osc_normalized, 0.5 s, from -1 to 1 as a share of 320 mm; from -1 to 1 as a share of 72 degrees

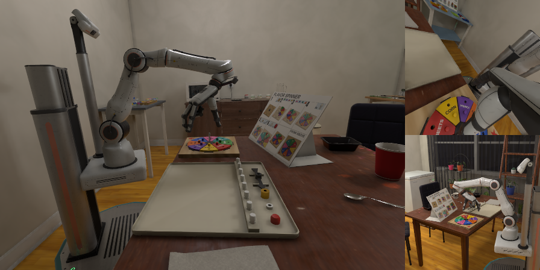R 477 -176 132, 0 -1 -100, -99 -14 0, 136, tips 22 -15 176, 33 145 178, 8 146 178, -14 57 94, -31 56 84. Base. Camera 214 -1045 336, 27 93 -26, 96 -29 -4

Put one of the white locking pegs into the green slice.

[0.011, -0.053, 0.026, 0.000, 0.002, 0.105, -0.75, -0.002, 0.046, 0.003, -0.001, -0.045, 0.001, 0.000, -0.040, 0.000, 0.000, 0.000, 0.000, 0.000, 0.000, 0.000, 0.000, 0.000, 0.000]
